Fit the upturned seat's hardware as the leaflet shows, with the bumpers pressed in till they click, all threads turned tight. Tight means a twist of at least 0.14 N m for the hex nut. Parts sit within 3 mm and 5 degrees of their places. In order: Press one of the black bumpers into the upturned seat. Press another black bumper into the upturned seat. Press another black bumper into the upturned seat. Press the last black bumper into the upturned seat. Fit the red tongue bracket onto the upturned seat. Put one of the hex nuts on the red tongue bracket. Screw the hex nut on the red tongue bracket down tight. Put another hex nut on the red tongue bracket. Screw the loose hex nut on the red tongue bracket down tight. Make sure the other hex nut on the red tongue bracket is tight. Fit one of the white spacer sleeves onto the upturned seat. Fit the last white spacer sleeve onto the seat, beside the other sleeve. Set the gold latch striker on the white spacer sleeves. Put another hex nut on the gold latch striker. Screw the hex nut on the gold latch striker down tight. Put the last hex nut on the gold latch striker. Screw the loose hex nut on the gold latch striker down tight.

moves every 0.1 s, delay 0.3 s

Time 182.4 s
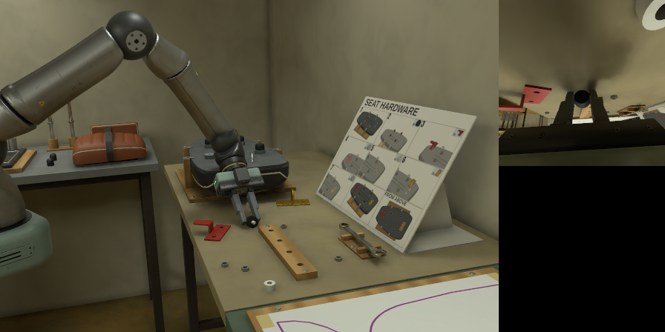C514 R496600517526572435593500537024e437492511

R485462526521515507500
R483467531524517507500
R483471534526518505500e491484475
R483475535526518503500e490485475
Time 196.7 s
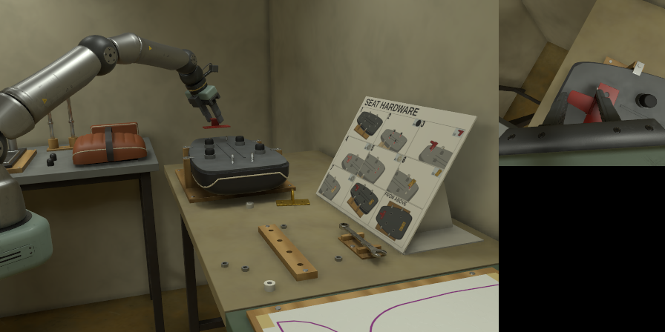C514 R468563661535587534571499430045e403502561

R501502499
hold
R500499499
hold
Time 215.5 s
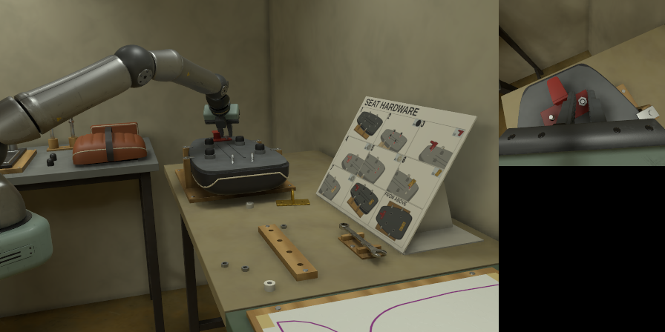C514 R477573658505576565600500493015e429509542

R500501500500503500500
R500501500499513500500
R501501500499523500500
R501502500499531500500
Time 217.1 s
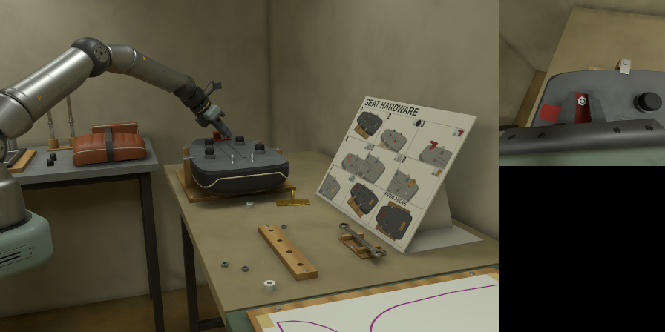C514 R478574657554576537557500418019e397503564

R497499501500460500500
R498498501501463500500
R499498501501469501500
R499499499501478501482
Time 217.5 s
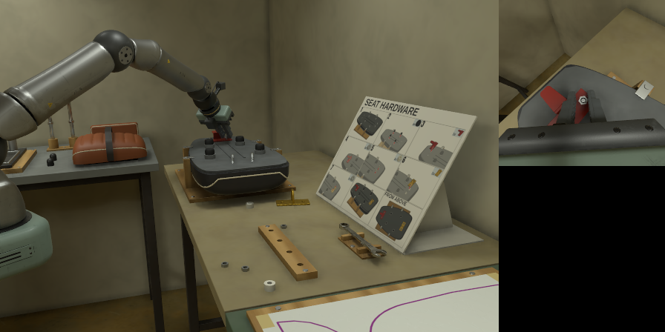C514 R477574657527576559591499460019e416500550

R499500499501489500500
hold
hold
R500500500500505500500
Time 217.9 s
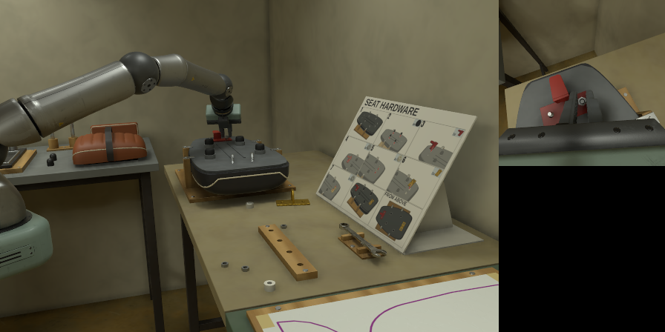C514 R477573657501575566600500499012e432513541

R500501500500515500500
R501501500499526500500
R501502500499533500500
R501503499500537501500
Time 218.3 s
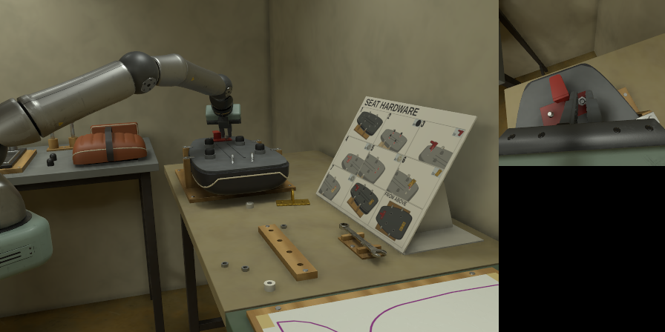C514 R477573657504575566600500494012e432513541

R501503498500539501500
R501502498500538501500
R501501498500533501500
R500501499500526501510
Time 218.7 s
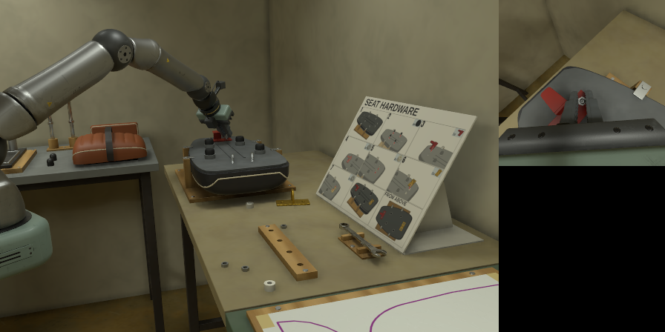C514 R478573657537575555584499445012e416499550

R500500499500515500507
R499500501500503500500
R499500501500490500500
R499501501500479501500
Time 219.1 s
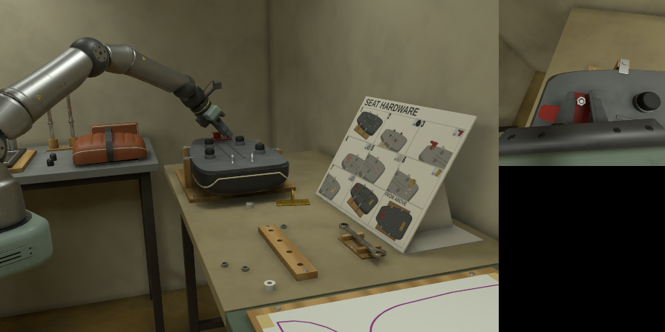C514 R478574656557575533551499414020e397503565

R498501501500470501500
R498501502500463500500
R498499502500461500500
R498499501500461500500
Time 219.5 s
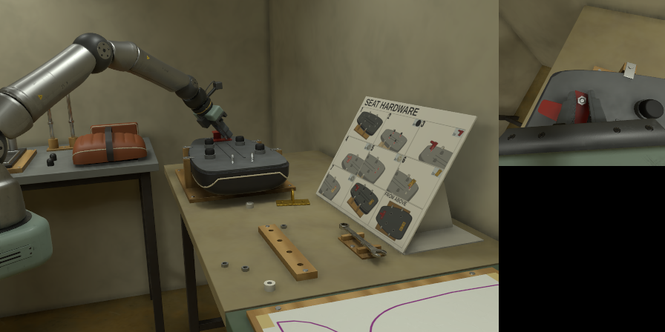C514 R478574657548576544568500426019e400501562

R498498501501464501500
R498499500501470501482
R499500499501480500500
hold
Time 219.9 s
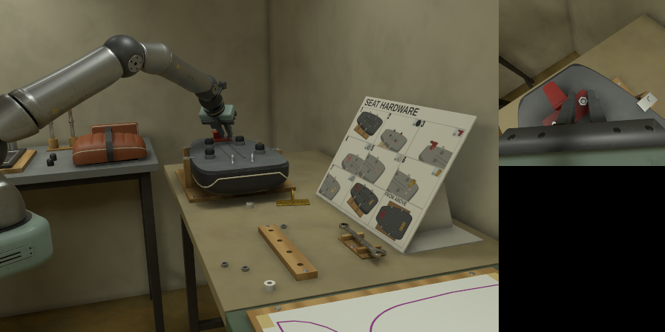C514 R477574658517576563597499476019e423503545

R500500500500498500500
hold
hold
R500500500500511500500
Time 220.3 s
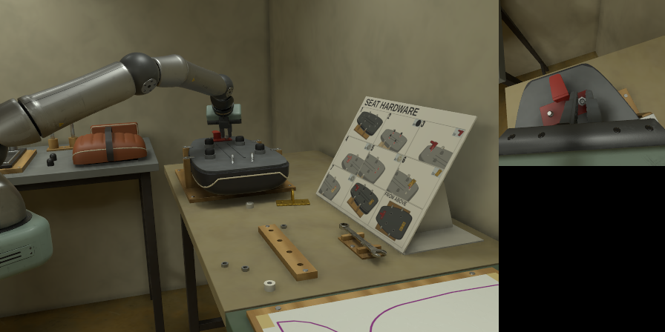C514 R477573658501575566600500500012e432513541

R501501500499523500500
R501502500499531500500
R501502499500536500500
R501503498500538501500
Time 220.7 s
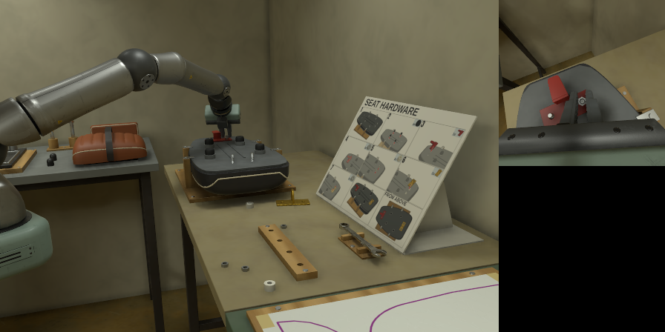C514 R477573658508575565599500488012e431511541

R501502498500539501500
R501501498500535501500e453509533
R500501498500529501510
R500501499500520501507
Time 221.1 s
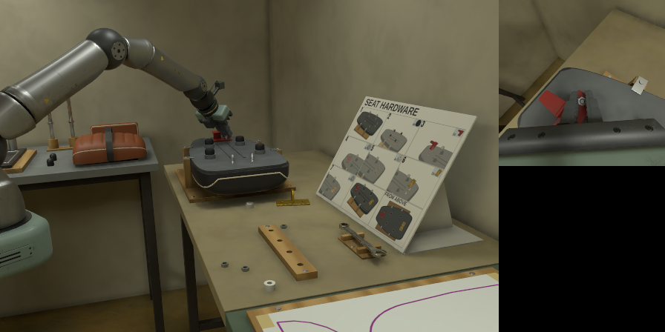C514 R478574657541575551578499438012e412498553

hold
R499500500
R499500500500500500500
hold
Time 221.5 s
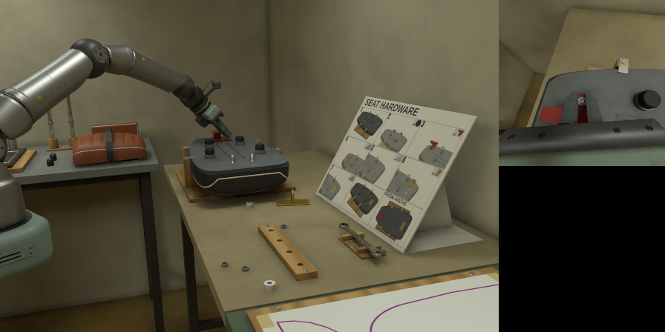C514 R478574657557575532550499413012e396504565

hold
R499501501500493501500
R499501501500483501500
R498501501500473500500
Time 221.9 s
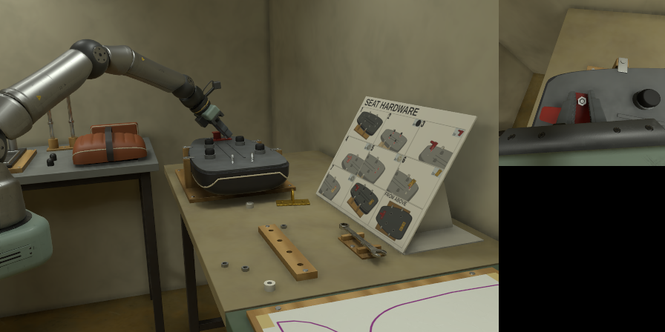C514 R478574656557575532550499413019e396504565

R497501501500465500500
R497501501500462500500
R498499502500461500500
R498498502500462501500
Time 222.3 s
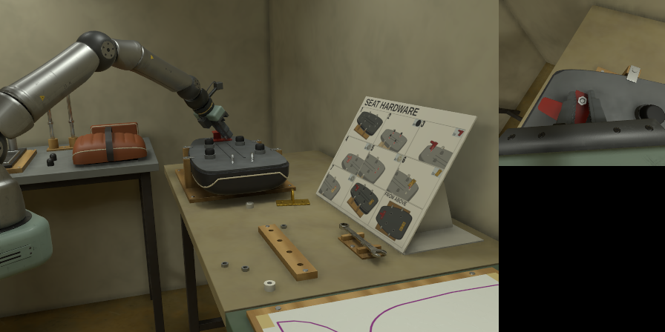C514 R478574657544576548574499433019e403499559

R499498500501468501500
R499499499501476500482
R499500500501487500500
hold
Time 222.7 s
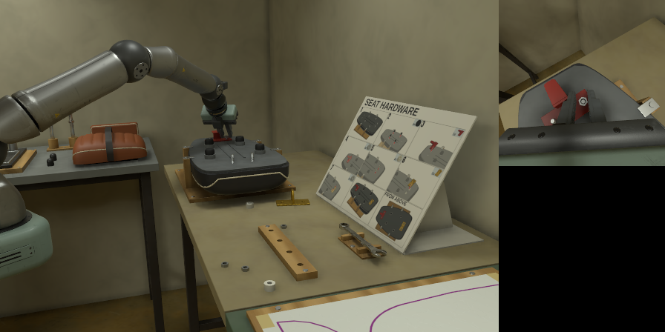C514 R477574658511576564599500483019e427506543

hold
R500500500500503500500
R500501501500513500500
R501501501500523500500
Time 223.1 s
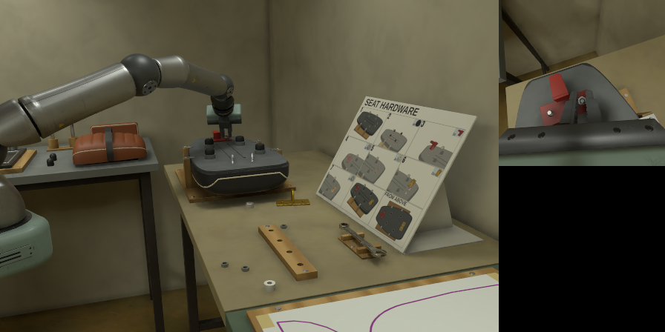C514 R477574657500575566600500500012e433514541

R501502500499531500500
R501503500499537500500
R501503499500539500500
R501502499500538501500
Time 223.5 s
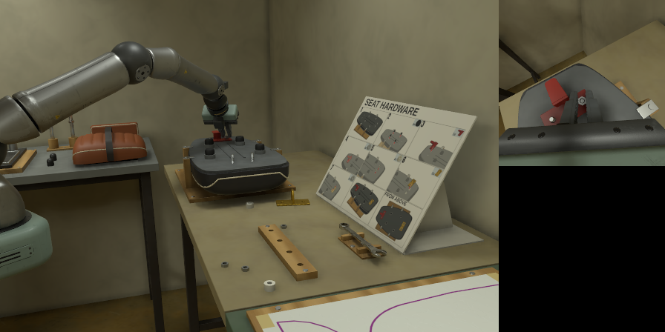C514 R477574657517575563597500474012e428507542

R501501499500534501500
R501501499500528501510
R500500499501517500507
R499500501501505500500
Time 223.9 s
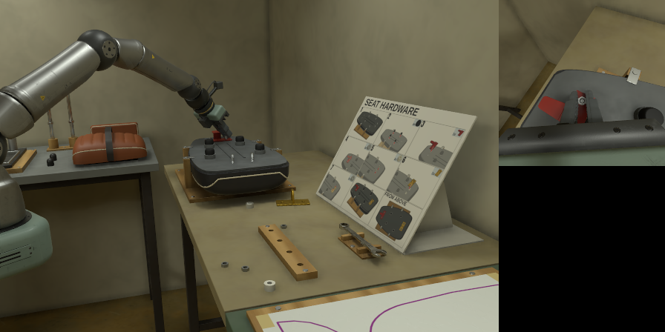C514 R478574657549576543567499426012e404499558

R500501501500492500500
R499501501500481501500
R498502501500471501500
R498501502500464500500
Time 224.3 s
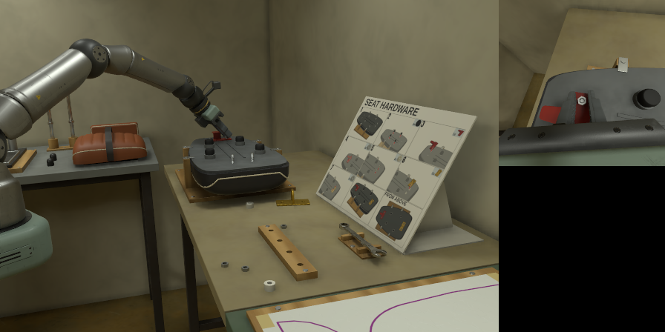C514 R478574657557575534552500414019e396504565

R498499502500461500500
R497498502500461500500
R498498501501463500500
R498499500501469500500
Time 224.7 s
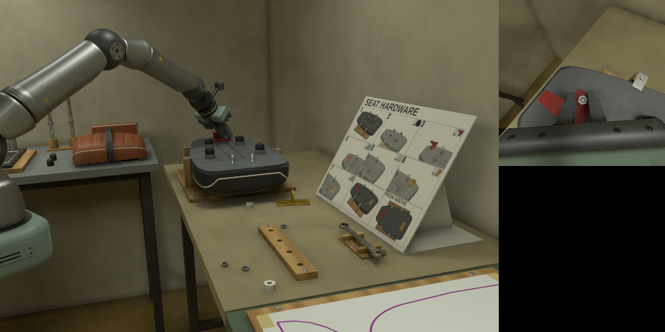C514 R477574657535576555584499446019e410499554

R499500499501478501481
R499500499500489501500
hold
hold
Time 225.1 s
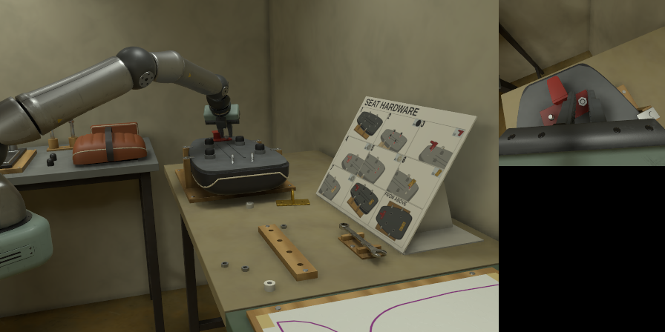C514 R477573658505575565600499494019e430510542

R500501500500505500500
R500501500500515500500
R501501500499525500500
R501502499499533500500
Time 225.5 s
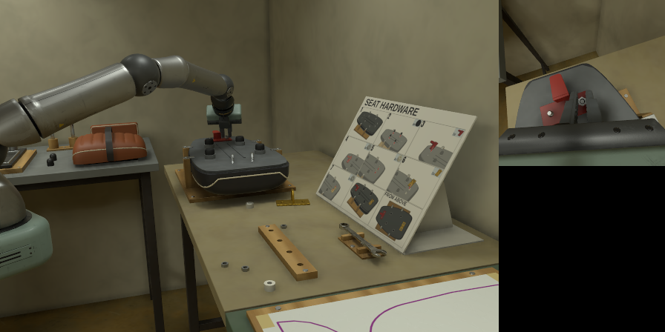C514 R477574658501575566600500499012e432514541

R501503499499538500500
R501503498500539501500
R501502498500538501500
R501501498500533501500
